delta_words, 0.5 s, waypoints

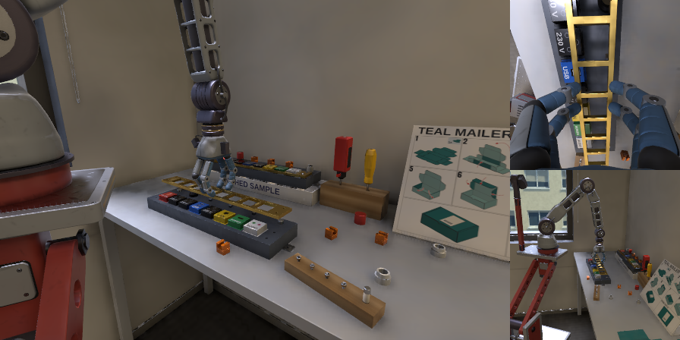R -112 227 670, 0 100 0, 63 0 78, 40, tips 18 -27 145, 18 29 145, -18 29 146, -18 -30 145. Camera 324, 0 25 97, 100 1 0

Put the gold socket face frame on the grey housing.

R left 29 down 21 near 27 ccw 2 close 15t500539480i500446464m500445464r500557463
